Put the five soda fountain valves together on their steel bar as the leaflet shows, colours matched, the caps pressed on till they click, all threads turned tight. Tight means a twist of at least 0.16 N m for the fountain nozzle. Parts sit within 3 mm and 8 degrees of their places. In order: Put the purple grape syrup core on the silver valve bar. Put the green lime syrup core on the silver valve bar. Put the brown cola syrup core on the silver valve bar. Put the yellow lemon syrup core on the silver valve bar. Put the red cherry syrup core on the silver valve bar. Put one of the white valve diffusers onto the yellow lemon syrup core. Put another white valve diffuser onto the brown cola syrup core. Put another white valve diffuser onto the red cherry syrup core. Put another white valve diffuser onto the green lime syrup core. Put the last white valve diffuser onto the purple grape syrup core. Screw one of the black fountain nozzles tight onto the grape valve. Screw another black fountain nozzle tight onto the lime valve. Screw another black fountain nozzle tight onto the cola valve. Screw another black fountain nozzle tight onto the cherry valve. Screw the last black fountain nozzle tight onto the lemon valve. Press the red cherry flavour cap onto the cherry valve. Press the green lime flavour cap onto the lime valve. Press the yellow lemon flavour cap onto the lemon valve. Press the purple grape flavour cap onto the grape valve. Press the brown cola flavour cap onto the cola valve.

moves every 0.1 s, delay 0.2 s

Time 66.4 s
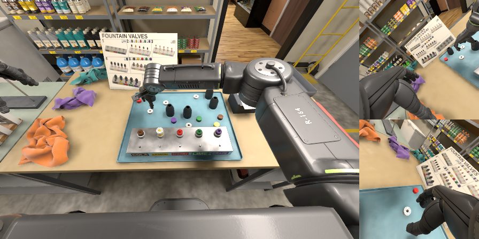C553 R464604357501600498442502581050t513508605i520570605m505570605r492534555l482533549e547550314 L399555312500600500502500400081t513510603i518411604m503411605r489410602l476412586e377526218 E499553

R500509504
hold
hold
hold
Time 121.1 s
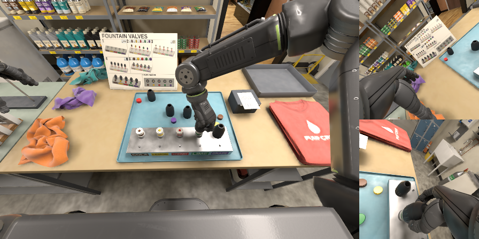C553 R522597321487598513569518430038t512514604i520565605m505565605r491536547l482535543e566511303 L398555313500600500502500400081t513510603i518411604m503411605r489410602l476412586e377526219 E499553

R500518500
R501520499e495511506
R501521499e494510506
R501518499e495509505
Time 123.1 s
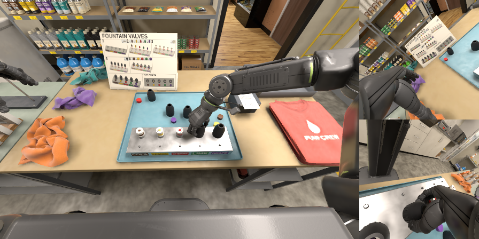C553 R521610321516598509411518459038t512514604i521564605m506565604r491536547l482535543e593531301 L398554313501600500502500400081t513510603i518411604m503411605r489410602l476412586e377526219 E499553

R501501500501566501500
R501501500501566501500t502512498m499493499
R501501500501566501500
R501501500501566501500
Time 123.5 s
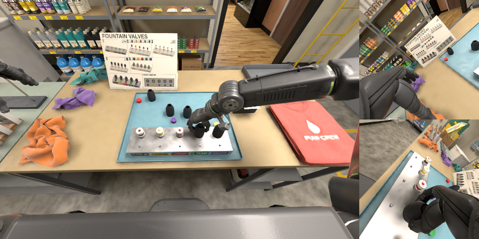C553 R521610321517598494412518544038t512515604i521565605m505565605r491536547l482535543e600531296 L398555313501600500502500400081t513510603i518411604m503411605r489410602l476412586e377526219 E499553

R502501500501566501500
R502501500501566500500e473501519
R501501500501566500500e458485522
R501501499501566499500e444466520
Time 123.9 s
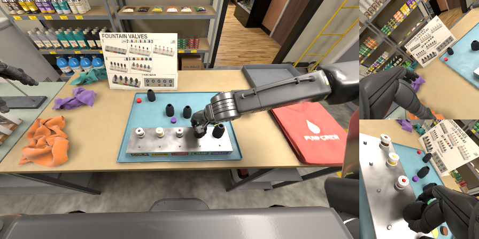C553 R521610321507598484471517594038t513515604i520565605m505565605r491536547l482535543e596534300 L398555313500600500502500400081t513510603i518411604m503411605r489410602l476412586e377526219 E499553

R502501499500566499500e434455514
R502501499500566499500e429450506
R503501499500566499500e436462502
R502501498501566499500e447477501
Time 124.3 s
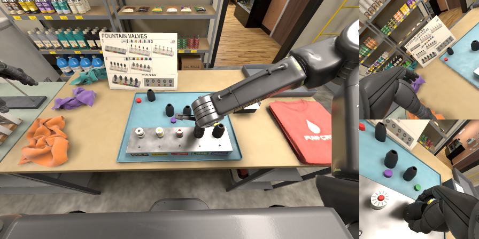C553 R521610321493598484547518587038t512515604i520565605m505565605r491536547l482535543e575520305 L398554313500600500502500400081t513510603i518411604m503411605r489410602l476412586e377526219 E499553

R502501498500563499500e463491502
R501501498500544499500
hold
R501501499500507500500
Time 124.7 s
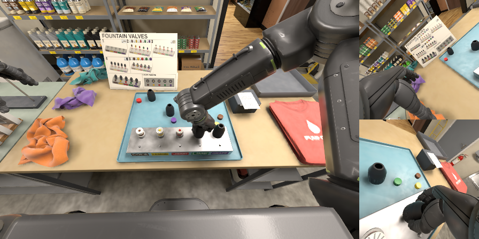C553 R521610321485599493593517534038t513515604i520565605m505565605r491536547l482535543e561514305 L398555313500600500502500400081t513510603i518411604m503411605r489410602l476412586e377526219 E499553

hold
hold
Rt502509499i499496500m500495499
Rt500503500i500499500m500498500
Rt500499500i500501500m500501500
